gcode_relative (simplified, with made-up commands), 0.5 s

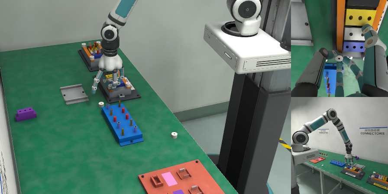R 561 -142 69, 0 0 -100, -72 70 0, 18, tips 0 -17 147, 90 -29 145, 10 13 146, -10 14 147, -89 -29 145. Base. Camera 797 1233 884, -23 -81 -53, -97 26 3

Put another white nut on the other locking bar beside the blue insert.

G91 G1 X0.8 Y-0.3 Z-0.1 A0.0 B0.1 C10.1 S25.7
M100 (thumb) 0.0 -4.1 -0.6
M100 (middle) 3.2 5.3 -0.5
M100 (ring) -3.3 5.5 -0.4
